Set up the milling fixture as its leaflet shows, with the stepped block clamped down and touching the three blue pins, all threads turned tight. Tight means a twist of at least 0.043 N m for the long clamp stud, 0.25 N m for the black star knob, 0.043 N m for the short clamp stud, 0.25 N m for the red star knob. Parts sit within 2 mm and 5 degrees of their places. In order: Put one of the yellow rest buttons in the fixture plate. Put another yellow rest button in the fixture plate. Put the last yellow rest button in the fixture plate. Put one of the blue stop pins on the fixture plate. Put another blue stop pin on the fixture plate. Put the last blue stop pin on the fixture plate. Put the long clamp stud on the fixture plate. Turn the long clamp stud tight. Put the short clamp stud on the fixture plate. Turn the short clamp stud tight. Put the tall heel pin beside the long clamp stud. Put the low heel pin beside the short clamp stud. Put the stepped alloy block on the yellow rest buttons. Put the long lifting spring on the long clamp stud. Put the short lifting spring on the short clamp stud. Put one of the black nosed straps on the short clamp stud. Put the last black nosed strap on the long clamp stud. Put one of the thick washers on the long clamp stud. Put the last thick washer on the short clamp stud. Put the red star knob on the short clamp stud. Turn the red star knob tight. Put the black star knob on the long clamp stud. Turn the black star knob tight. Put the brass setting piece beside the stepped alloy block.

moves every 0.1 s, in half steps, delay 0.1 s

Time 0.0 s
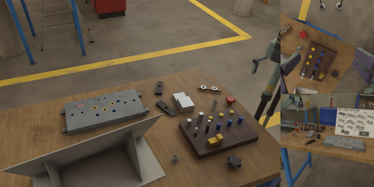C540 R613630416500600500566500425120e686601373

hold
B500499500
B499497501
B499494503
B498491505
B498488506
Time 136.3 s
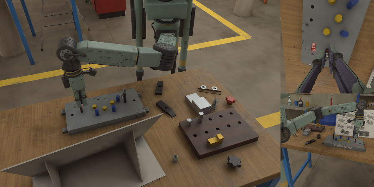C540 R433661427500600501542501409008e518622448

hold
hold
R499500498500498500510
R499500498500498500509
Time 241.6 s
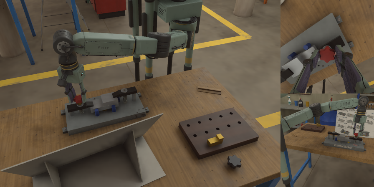C540 R432654426500600500406500533040e514614457

R498500501500624500500
R498500501500622500500
R498500501500618500500
R500500500500622500500
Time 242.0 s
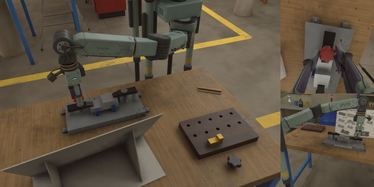C540 R432654426500600500465500594040e514615457

R500500500500622500500
R500500500500620500500
R500500500500620500500
R500500500500620500500
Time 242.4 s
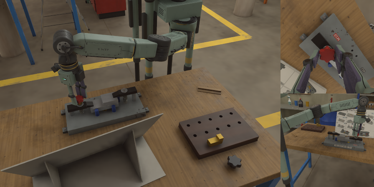C540 R432654426500600500548500588040e513617456

R500500500500622500500
R500500500500622500500
R500500500500622500500
R500500500500622500500
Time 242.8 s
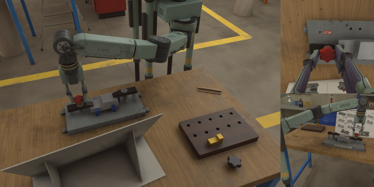C540 R432654426500600500598500522040e513618456

R502500499500622500500
R502500499500620500500
R502500499500616500500
R499500498500600500500
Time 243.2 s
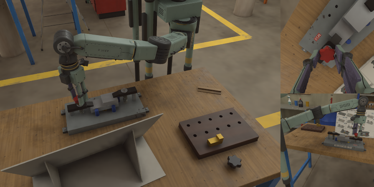C540 R432654426500600500580500439040e513619456

R499500498500576500500
R500500500500544500500
hold
hold
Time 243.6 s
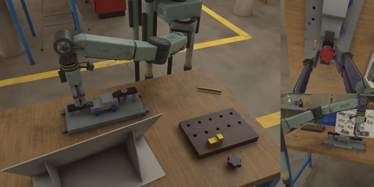C540 R432654426500600500545500411040e513619456

hold
R500500500500500500510
R500500500500500500509
hold
hold
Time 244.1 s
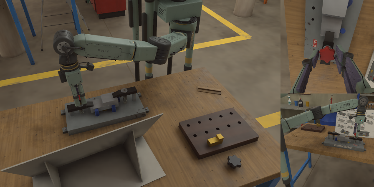C540 R432654426500600500545500411045e513619456

R500500500500482500500
R500500500500450500500
R500498500500418500500
R500498500500396500500
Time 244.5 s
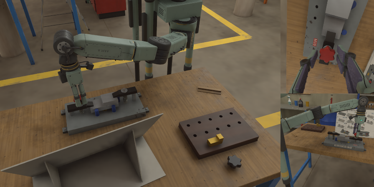C540 R432654426500600500558500418049e513619456

R498500501500384500500
R498502501500382500500
R498500501500380500500
R500500500500382500500
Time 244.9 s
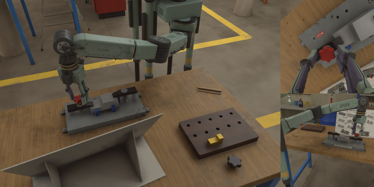C540 R432654426500600500599500484049e513618456

R500500500500378500500
R499500498500378500500
R497498499500380500500
R498500501500380500500
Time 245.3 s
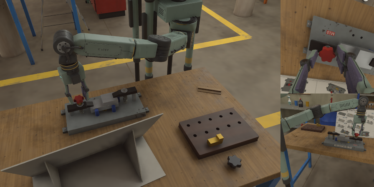C540 R432654426500600500577500563049e513617456

R500500500500382500500
R501500497500378500500
R499500498500378500500e500500500
R500500500500380500500
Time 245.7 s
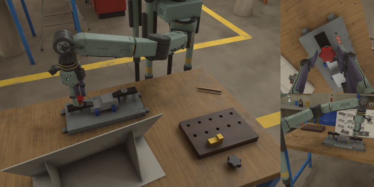C540 R432654426500600500503500600049e513615457

R500500500500380500500
R501500497500378500500
R500500500500380500500
R500500500500378500500
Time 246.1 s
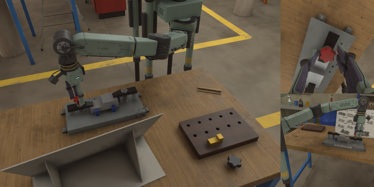C540 R432654426500600500427500568049e514615457

R502500499500380500500
R502500499500378500500
R502500499500380500500
R500500500500380500500
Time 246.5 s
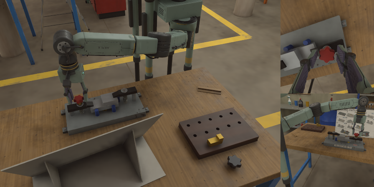C540 R432654426500600500401500489049e514613457

R500500500500394500500
R501500502500410500500
R501500502500440500480
R502500499500472500500
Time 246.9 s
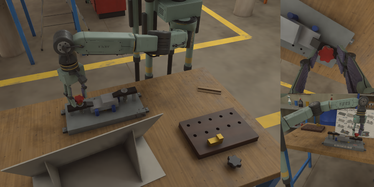C540 R432654426500600500435500424049e514611458

hold
hold
hold
hold
